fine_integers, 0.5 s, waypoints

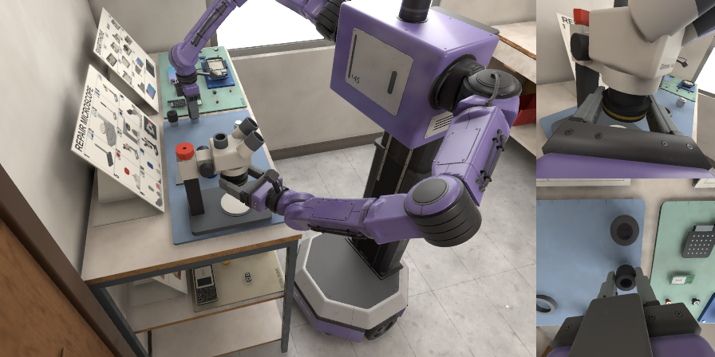R 456 -500 893, 0 0 -100, -7 -100 0, 34. L 497 -53 970, 42 -91 0, -91 -42 0, 71. Base. Camera 739 575 1607, -34 -63 -70, -88 48 0
45637,-49963,89342,-31391,1134,66,3406,49651,-5281,96965,15186,-9723,15218,7093,0,0,0

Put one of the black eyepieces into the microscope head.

45609,-47616,92213,-31467,1141,-610,3005,49640,-5265,96958,15193,-9810,15224,6141,-1,0,0
